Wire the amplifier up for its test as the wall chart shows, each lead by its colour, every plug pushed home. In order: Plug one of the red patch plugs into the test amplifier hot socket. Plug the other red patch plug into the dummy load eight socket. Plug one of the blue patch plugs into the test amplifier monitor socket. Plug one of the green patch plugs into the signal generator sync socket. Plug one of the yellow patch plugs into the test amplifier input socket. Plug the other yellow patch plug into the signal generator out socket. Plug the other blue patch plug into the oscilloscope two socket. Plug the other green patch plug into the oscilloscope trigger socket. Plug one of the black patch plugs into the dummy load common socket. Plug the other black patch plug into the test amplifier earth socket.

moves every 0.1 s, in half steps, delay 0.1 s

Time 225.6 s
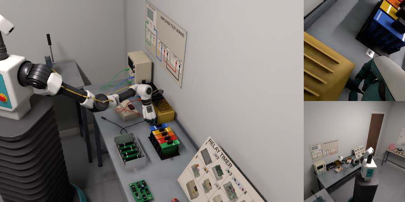C535 R507796612495594535535534413001t517534606i519555608m507543567r491540559l479540553e432734572

hold
R493496499t501509494i502488493m500501499r500502499l500501499
R491496498t502514492i504484490
R493496499m500501499
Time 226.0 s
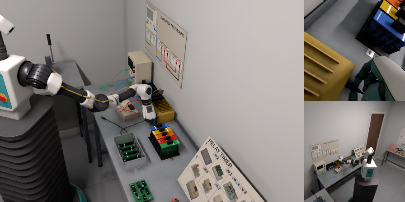C535 R507796613496594535535534413000t518534606i519555608m507543564r490541557l479541552e432734572

R497494500t501515492i502483489m500501499
R500494503
R503494503
R505496504
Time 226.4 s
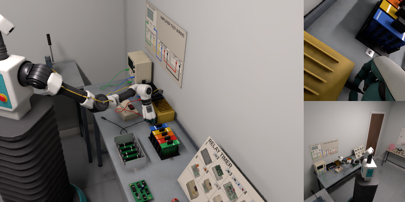C535 R507796613495594534534534412000t518534606i519555608m507545563r490543556l478541551e432734573

R509494505
R511494506
R512492507
R511492509
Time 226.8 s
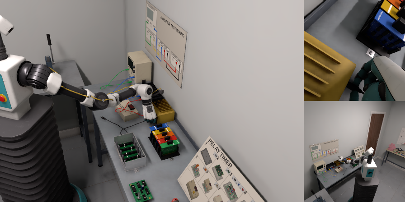C535 R507797613495594534534534412000t516535606i519555608m507545563r490543556l478541551e432733575

hold
hold
hold
R503490505t503507497i502491495
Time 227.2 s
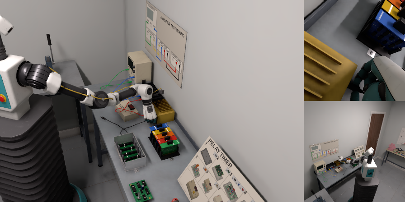C535 R508797613495594534534534412000t515535605i519555608m507545563r490543556l478541551e432732577

R499490502t501500500i500499500
R493490499501498498500t500498500i499502500
R488490496t500495500i499503499
R481492492t501494501i499506498m500499503r500499502l500499501
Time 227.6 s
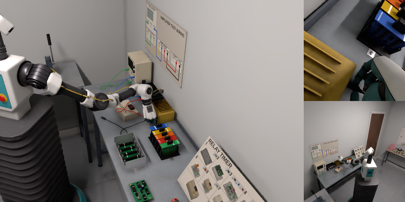C535 R507796613496594535535534413003t515533606i518557609m507545563r490543556l478541551e432733574

R476494491t502494501i499507498m500499507r500499504l501497503
R476494491t502500500i499504499m500498507r500499503l500498505
R479494491t502503500m500500506r500499506
R487496494i500499501m500500505r500499505l501500503
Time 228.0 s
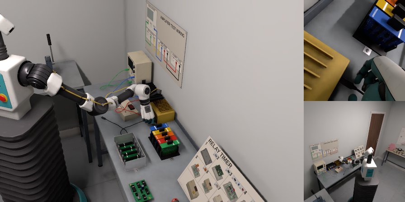C535 R504796612496594535535534413011t516528607i518564607m507543569r490542560l479539554e432736568

Rr500499505l501500502
R497496500r500500502
Rr500500502l500500502
hold
